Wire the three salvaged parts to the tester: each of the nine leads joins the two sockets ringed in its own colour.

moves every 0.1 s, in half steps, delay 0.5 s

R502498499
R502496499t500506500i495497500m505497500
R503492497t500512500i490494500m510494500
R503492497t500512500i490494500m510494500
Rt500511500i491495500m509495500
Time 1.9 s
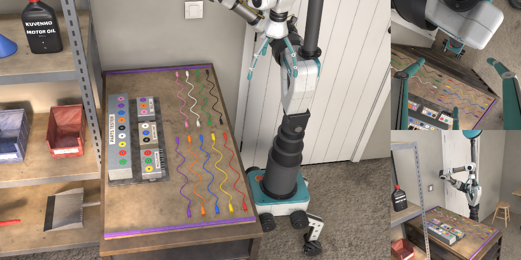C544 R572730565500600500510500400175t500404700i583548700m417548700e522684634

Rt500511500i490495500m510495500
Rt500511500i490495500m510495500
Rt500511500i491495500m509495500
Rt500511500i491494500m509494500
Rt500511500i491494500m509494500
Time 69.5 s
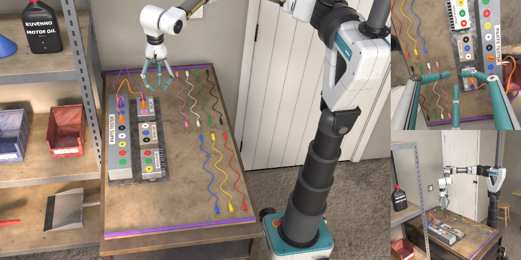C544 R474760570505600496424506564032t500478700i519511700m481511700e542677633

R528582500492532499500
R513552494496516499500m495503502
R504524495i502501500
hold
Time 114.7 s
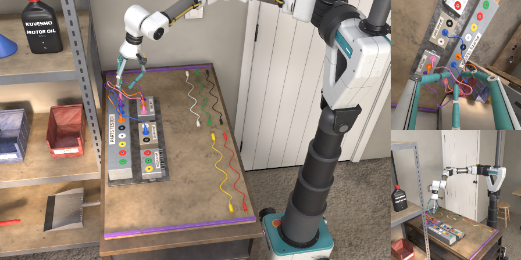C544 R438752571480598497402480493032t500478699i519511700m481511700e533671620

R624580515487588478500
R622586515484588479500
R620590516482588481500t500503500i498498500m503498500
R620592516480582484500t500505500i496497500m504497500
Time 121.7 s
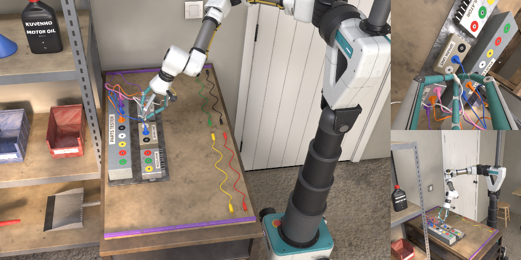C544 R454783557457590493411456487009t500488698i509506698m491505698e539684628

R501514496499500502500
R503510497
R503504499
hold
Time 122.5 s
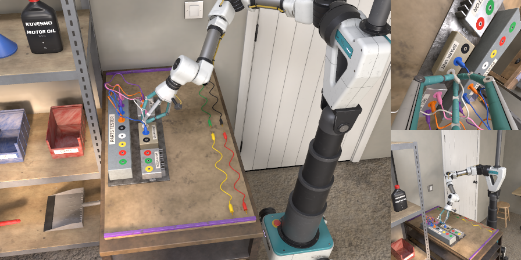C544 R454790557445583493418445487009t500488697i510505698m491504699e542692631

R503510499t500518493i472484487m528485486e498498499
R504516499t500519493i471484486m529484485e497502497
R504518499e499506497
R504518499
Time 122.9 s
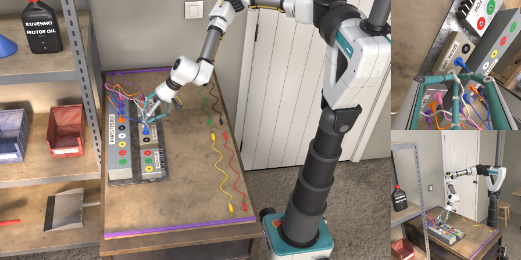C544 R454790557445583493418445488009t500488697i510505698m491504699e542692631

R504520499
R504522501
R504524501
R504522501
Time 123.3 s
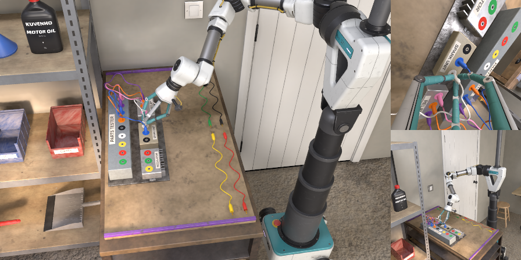C544 R454792557445583493418445487008t500490697i509506698m491504699e541692630

R506524502
hold
hold
hold
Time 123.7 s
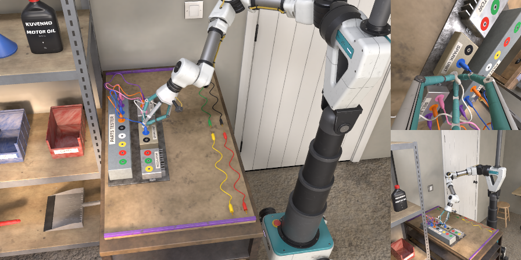C544 R455793557445583492418444488008t500491696i509507698m491505698e542694630

hold
R502506501
R503494499
R501490498t500508497i481486491m521487490
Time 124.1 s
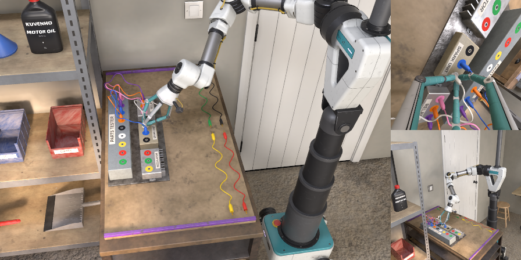C544 R455794557444583492418444488008t500492696i508508698m491506699e542694630

R503490499t500496501i498496498m504498497
R503488497t500488503i509503501m491505501
R505480498t500487503i511505501m489507501
R511458498t500489502i511506501m489507501
R518434502t500495501i509506501m495503500e511462523
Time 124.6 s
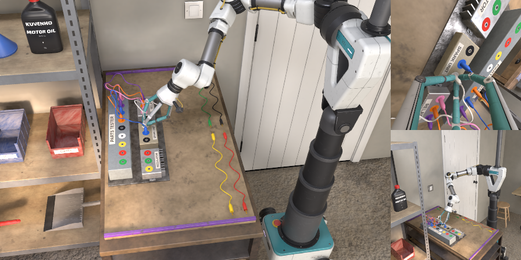C544 R455793557445583492418444487008t500492696i509507698m491505699e542694630

R535408515500496494500t500499500i506504501m500501500
R553400534503490486500t500501500i501501500
R572422566507476470500i497499500m501500500
R577456592512464455500t500501500i496498500
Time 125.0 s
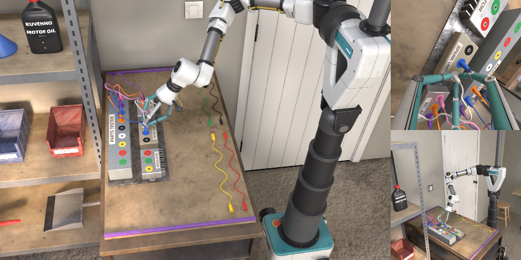C544 R455792557445583493417445487027t500479699i516509699m482510699e542692631

R559490617519454441500
R534512629526448435500t500503500i498499500m502499500
R506526634531444433500t500505500i495497500m504498500
R493534630534444436500t500505500e431486428
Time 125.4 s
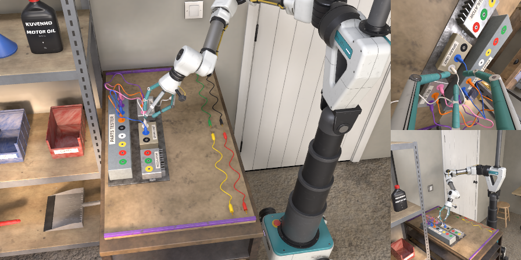C544 R461777561449586491416449484036t500477699i523513700m480512699e548682640

R488546615535450445500t500501500i499499500m500499500e423504414
R490558597534458455500t500506498i492495497m508495498
R498568565526470469500t500501500i499499500m501499500
R502566537519480482500t500504499i494497498m505497498
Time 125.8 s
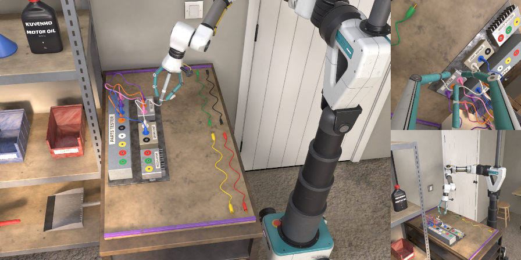C544 R472777582482598493412481457031t500479699i519511700m481511699e550673642

R503546514t500498501i503502501m498501501
R505522504505494498500
R504504501
hold
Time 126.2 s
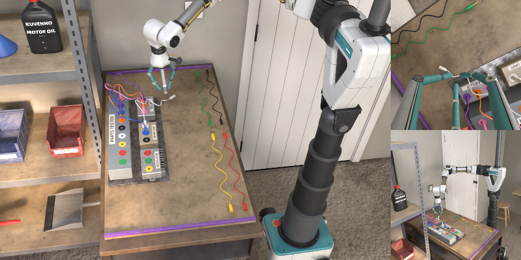C544 R472786602513599511428517433017t500485698i513507698m487508698e538675628

hold
hold
R520520514502502501500
R537540526
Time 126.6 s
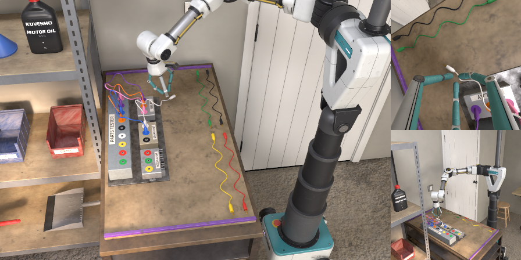C544 R473793606518597518434525429019t500484699i514508699m486508699e536679625

R538550529
R525542518e501518503
R511526506e496514494
R504516499503500497500
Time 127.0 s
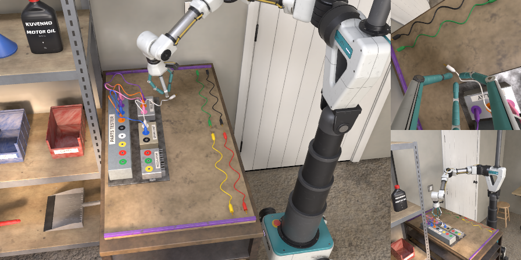C544 R473794607517597518434525429020t500484699i514508699m486508699e536679625

R504512501514500486500
R508514503526500475500
R506514500523500477500t500499501
R505508498t500498501i499499501m502499501
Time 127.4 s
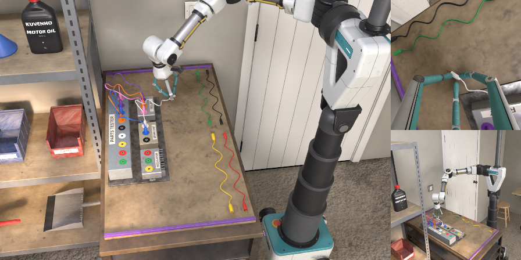C544 R478802611518597519433526430020t500484699i514508699m486508699e538682627

R510504502i497499501m503498501
R514502507t500499500i497499501m504499501
Ri496498500m505498500
Ri500501500m501501500
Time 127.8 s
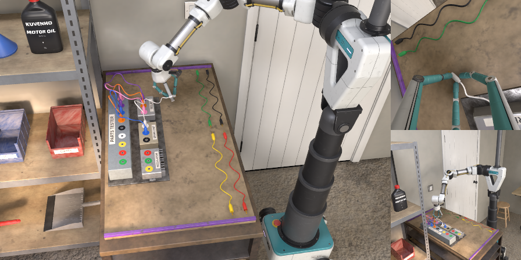C544 R478803612527592529437540433020t500483699i514508699m486508699e532686617

Rt500506498i494497498m506497498
Rt500512496i487494495m511494495
Rt500515495i482491493m517491493
Rt500513496
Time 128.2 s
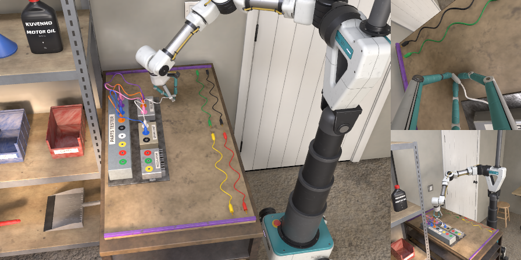C544 R480803613529591531438542434016t500481700i511506699m490505700e532686617

R503496497t500513496i482491492m518490492
R503488497t500513496i481490492m519490492
R503470497499502502500
R503446497
R504422484496506505500t500510497i480491491m520490491e513454528
R505402457490510509500e517438534
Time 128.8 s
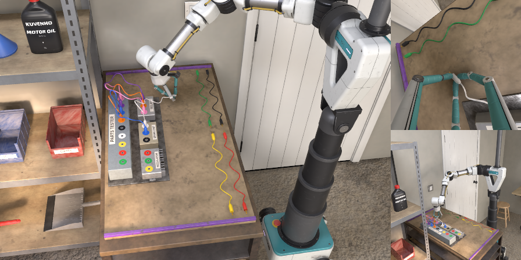C544 R480803613529590531438543434012t500485698i510505699m491504699e532686617

R507402424486516516500
R507420392482520519500
R510442372479524522500i480492491m521492491
R511456364478526526500e513474517
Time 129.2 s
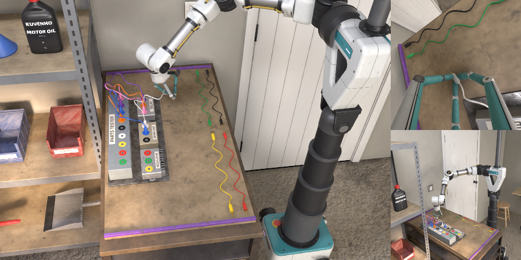C544 R480798613529591530437542435009t500487697i510504699m491504699e533682620

R513464360478528530500
R515464359478528532500
R510466361477530534500
R496468364478532537500e503494503
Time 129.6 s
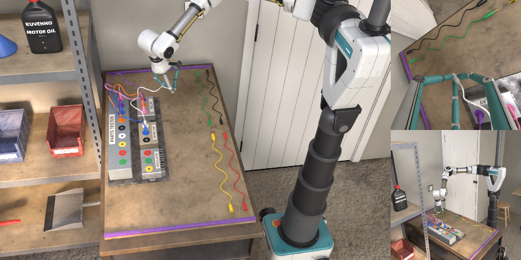C544 R480784599522595520428530438009t500487697i509504698m491503699e536673626

R471472375480532537500t500509498i479492491m522492491
R440476391482530538500
R411480410484528537500
R390486428487528536500e473520458
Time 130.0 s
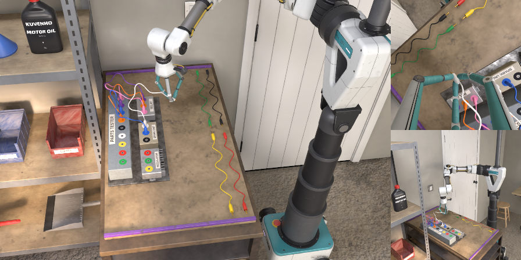C544 R481778574507600506415509448009t500487697i509505698m491504699e538669628

R380488439490526535500i479493491m522493491e469520450
R376492444490524533500
R381496446494520528500
R390508451496516522500e467534426
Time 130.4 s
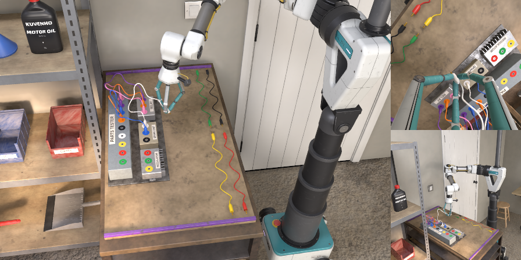C544 R473774553485599495408484465009t500487698i509505698m491504699e535670624

R412520462496510516500e473534435
R439532476e482532451
R466532488e491528471
Rt500512496i481489492m520489492e494516483
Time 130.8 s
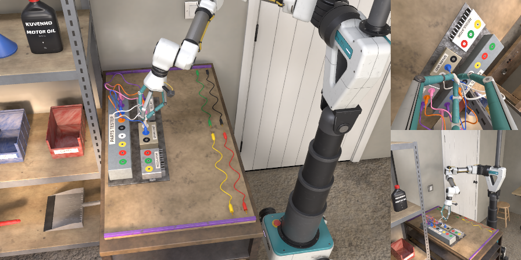C544 R450772542465593493408464481009t500488698i509505698m491505699e529674613

hold
R503500499501500503500
hold
hold
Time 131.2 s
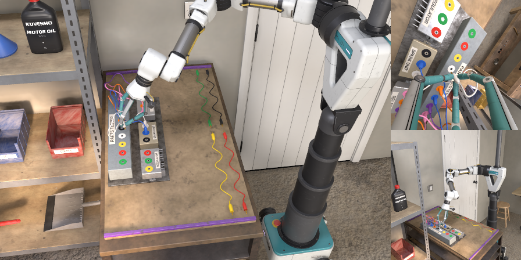C544 R435776536458590494410457487009t500488698i509505698m491505699e525679603

hold
R508510503499500515500
R511522506497500526500
R513530505497500525500
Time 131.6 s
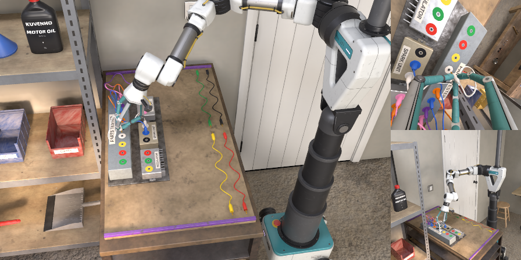C544 R434778536457590494411456487009t500488698i509505699m491504699e525679602

R508524501
R503518497
R502516494
hold
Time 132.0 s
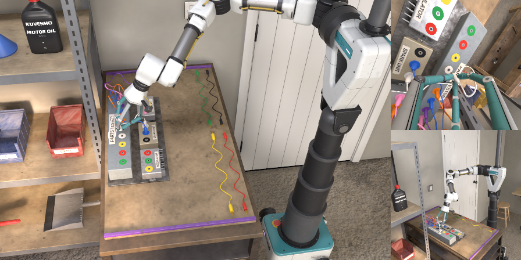C544 R433779536453588494413453487009t500488698i509505699m491504699e526682605

hold
hold
R503500499
R503502499t500519493i472485487m528485486
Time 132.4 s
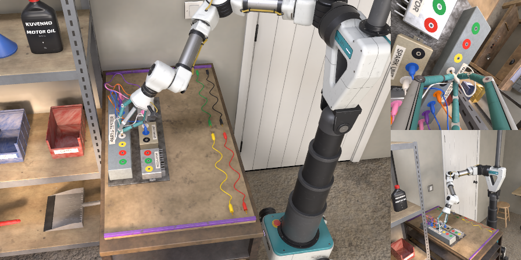C544 R434783537446584493417445488009t500488698i509505699m491504699e527686607

R504508499t500520492i471484485m530484484
R504514499t500520492i470483485
R504518499m530483484
R504520501
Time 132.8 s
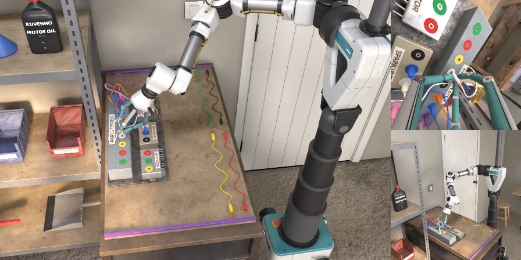C544 R434784537446584493417445488009t500488698i510505699m491504699e527686607

R504522501
R506522502
R506524502
R506528502
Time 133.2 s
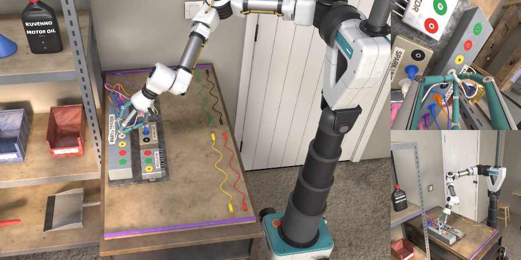C544 R434784537445583493417445488008t500490697i509505699m491505699e527687607

R506530502
Re499508496
hold
R503524503
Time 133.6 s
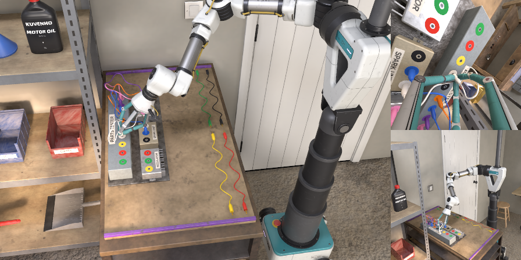C544 R434786537445583493418444488008t500491696i509507699m491506699e527689607

hold
hold
R504504501
R503494499t500515495i471481485
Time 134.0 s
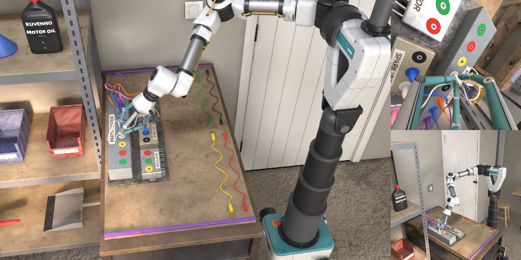C544 R435787537445583493418444488007t500493695i509508699m491506699e527689606

R503492499t500508498i480486490m521487490
R504490499t500495502i497496497m504497497
R504486499t500487503i509504500m491505500
R504478499t500486503i510505501m489506500
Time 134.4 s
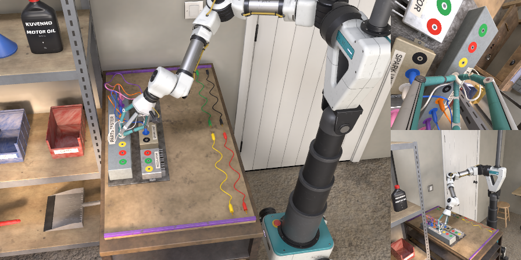C544 R435788537445583493418444488007t500493695i509508699m491506699e527689606

R509452499501500496500t500488502i510506501m488507501
R511426500502500490500t500495501i505503501m495503501
R510388502504502472500t500500501i501500500e495430496
R512362502506500453500t500502500m501499500e487414472
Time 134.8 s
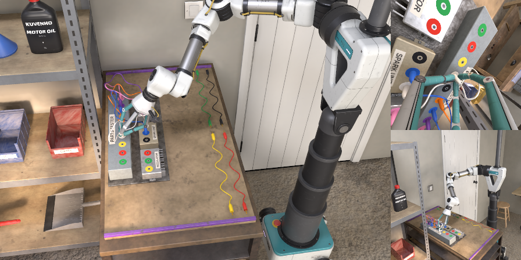C544 R435787537446584493417445488013t500487698i512507698m490506699e527688607

R520342499509496441500
R536342494509488440500i499500500
R572368494509474452500m501500500
R609404499508460467500e515446524
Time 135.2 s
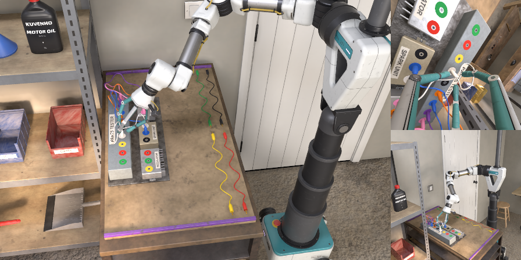C544 R436777537451587494414450488035t500476700i521512700m479512700e527681608

R638460506508444477500e526470558
R650502508509434480500e528488563
R652540504511426481500e520508550
R647560498514422480500e513518535
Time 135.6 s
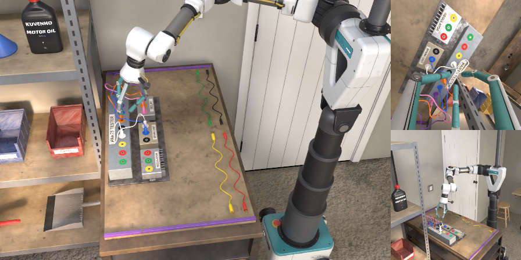C544 R443752538480598497404480480032t500478700i520511700m480511700e525666601

R644572495516418480500e505522517
R643578493518416481500e499524504
R641580492521414484500
R641582492521416489500t500503500i498498500m503498500
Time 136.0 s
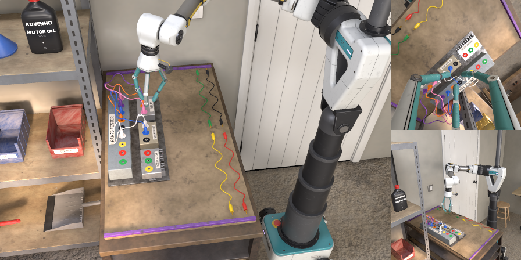C544 R468749539493600497416493446032t500478700i519511700m481511700e530662611

R641582492522420491500t500505500i496497500m505497500
R641584492519426494500i496497500e486536474
R627590495518436496500t500506499i492496498m507496498e482540468
R605596498515448499500t500501500i499500500m501500500
